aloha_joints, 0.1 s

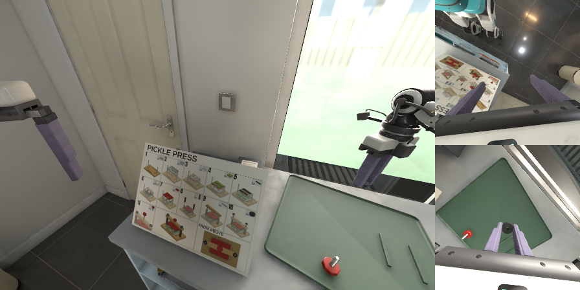R joints 92 53 -77 61 -96 103 -8, 543 -462 176, 0 0 -100, 27 -96 0, 30. L joints 147 66 -116 105 -61 111 -124, 361 356 330, 0 0 -100, -29 96 0, 128. Torso joints 394. Base. Camera 160 3 528, 86 3 -51, 3 -100 0
[2.570, 1.154, -2.018, 1.833, -1.073, 1.933, -2.164, 1.00, 1.598, 0.933, -1.338, 1.067, -1.680, 1.801, -0.145, 0.23, 0.394, 0.000, 0.000, 0.000]

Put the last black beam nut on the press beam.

[2.570, 1.154, -2.018, 1.833, -1.073, 1.933, -2.164, 1.00, 1.618, 0.893, -1.338, 1.050, -1.680, 1.819, -0.279, 0.19, 0.394, 0.000, 0.000, 0.000]
